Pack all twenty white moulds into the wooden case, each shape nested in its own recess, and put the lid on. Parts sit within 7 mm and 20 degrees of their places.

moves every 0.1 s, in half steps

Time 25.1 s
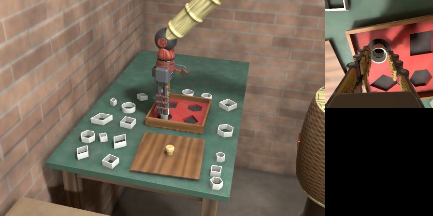C530 R510683572501600500537500593036e584543545

R504508501
R504506501
R502506501
R502506501
R502508501
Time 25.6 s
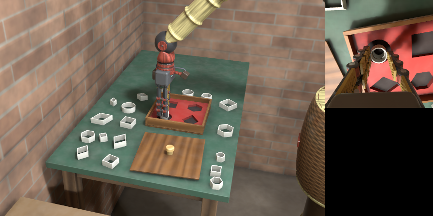C530 R510685572501600500537500593036e583545545

R504508501
R504506501
R504506501
R502504501
hold
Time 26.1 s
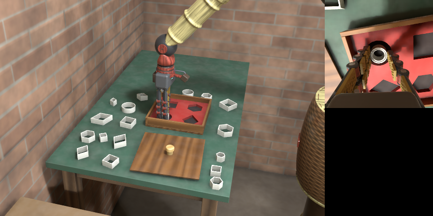C530 R510688572501600500537500593036e582547546

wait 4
R504496499
hold
hold
hold
R502498501499500502510
R502498501499500502507
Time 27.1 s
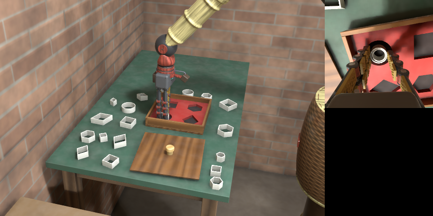C530 R510688572500600500537500593036e583546546

hold
hold
R504496501
hold
R502488501
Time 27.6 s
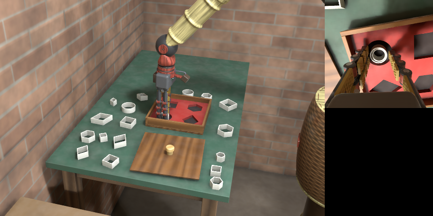C530 R510688572500600500537500593043e583546546

R502478501
R501462511500506500514
R505448526500514500500
R505450554500522500500
R505468581500528500500
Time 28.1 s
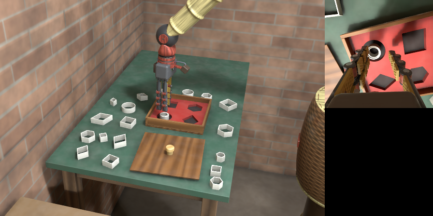C530 R510680575500600500544500590043e586541548

R504488597501532498500
R505496602501532498500
R505498602500532500500
R507498600501532502500
R508500598502532501500
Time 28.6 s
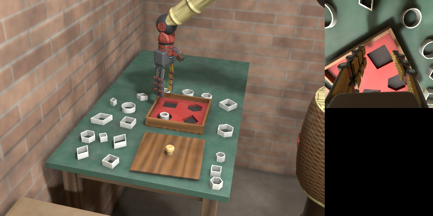C530 R511678604500600499570500571057e587549562

R506504598502530501500
R502508590502528501500
R504512576502524501500
R504512556502518501500
R504508535502510501500
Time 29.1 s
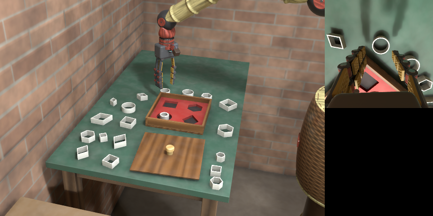C530 R511681627500600499585500553057e587560573

R504502516502504501500
R501498504
hold
hold
hold
hold
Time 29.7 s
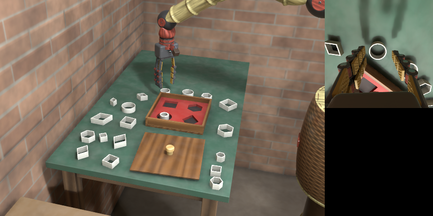C530 R511682629500600500586500551057e587562575

R501496496
R500496494
hold
hold
hold
R503504497
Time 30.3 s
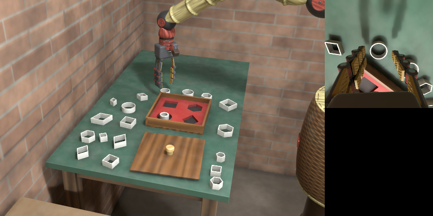C530 R511682629500600500586500551057e587562574

R503512497
R504524495
R502530494
R502528494
R502518499
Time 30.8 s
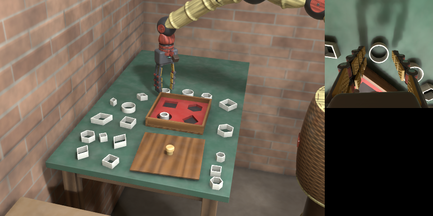C530 R511689628500600500586500551057e586566575

hold
hold
R501494496500500500481
hold
hold
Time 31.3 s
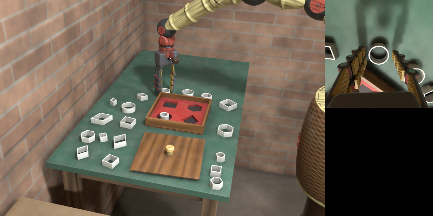C530 R511690628500600500586500551057e586567575

hold
R502496499
hold
hold
hold
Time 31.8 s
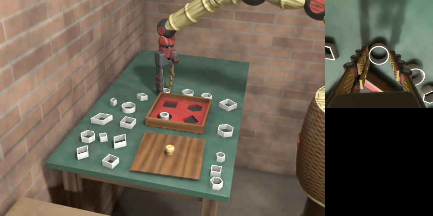C530 R511690628500600500586500551043e586567575

R501494498
R501482498500500500493
R503468497
R503444490502494501500
R503430476500484500500
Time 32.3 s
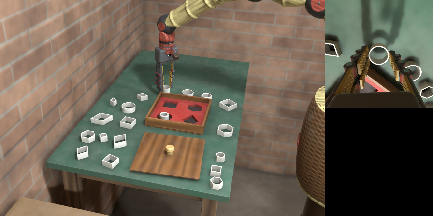C530 R511684628500600500585500553043e587562574

R500436446500476500500
R499460414498470499500
R498482397501468498504
R496492394501468498500
R497498393498468499500
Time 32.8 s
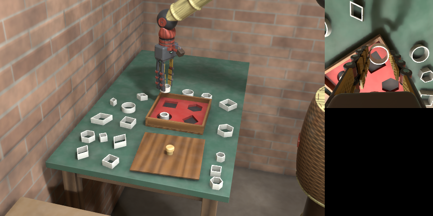C530 R511675606500600501568499573043e588548562

R498498395498468499500
R499500398498468499500
R499504399498468499500
R500508410498472499500
R501510427498478499500
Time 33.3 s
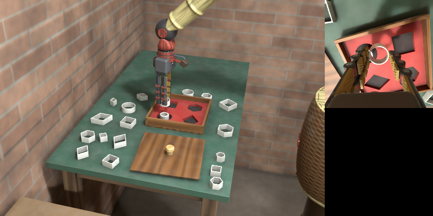C530 R510677579500600501544499590043e586541548

R500508452498486501500
R503506470498492501500
R504502487
R503498497
R502496501500500500500
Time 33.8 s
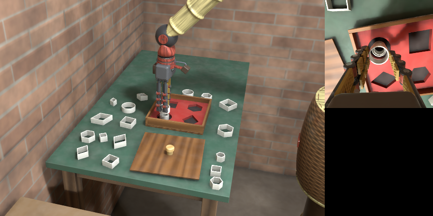C530 R510679571500600500537500593043e586541544

hold
hold
R504500501
R504506499
R504508499
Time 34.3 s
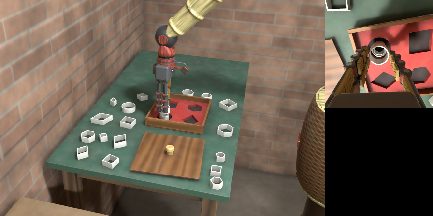C530 R510680571500600500537500593043e585541544

R502508501
R502506501
R504506501
R502506501
R502508501
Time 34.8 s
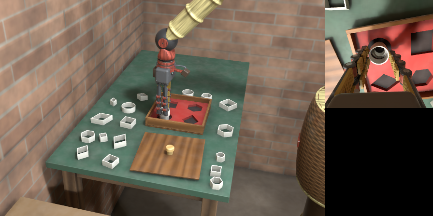C530 R510682571500600500537500593043e584543545

R501508502
R503506503
R503506503
R504508501
R504508501
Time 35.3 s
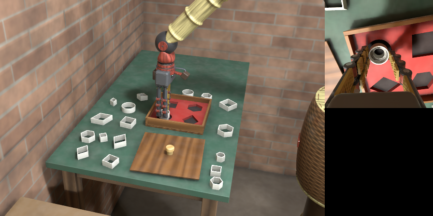C530 R510686572500600500537500593043e583545545

R502506499
R502506501
R504506501
R504504501
hold
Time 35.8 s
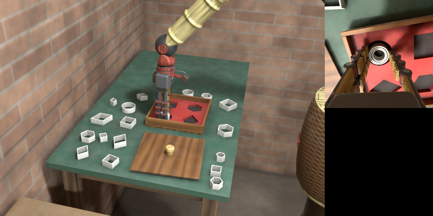C530 R510688572500600500537500593043e583547545

hold
hold
hold
R503496503
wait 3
R504496501500500500510
R504496501500500500507
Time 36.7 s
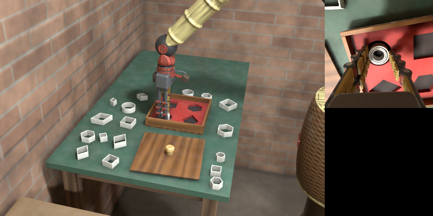C530 R510688572500600500537500593043e583547546

hold
hold
hold
hold
R502490501
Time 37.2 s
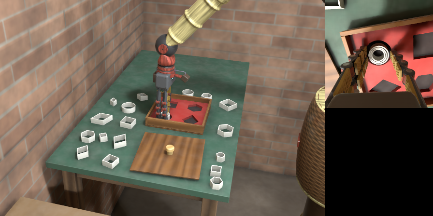C530 R510688572500600500537500593050e583546546

R502478501
R507460511500500500514
R517446528
R528452552
R539470579
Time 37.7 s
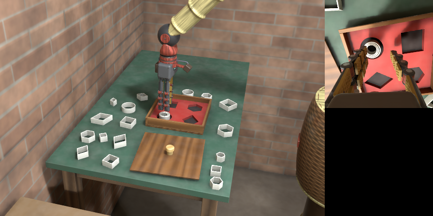C530 R513679578500600500537500593051e587540548

R548488592
R548494596
R549496594
R550498592
R550500592
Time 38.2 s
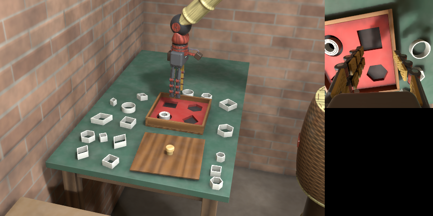C530 R525678603500600499537500593064e594540561

R548504592
R544508584
R539512572
R530512553
R519510533
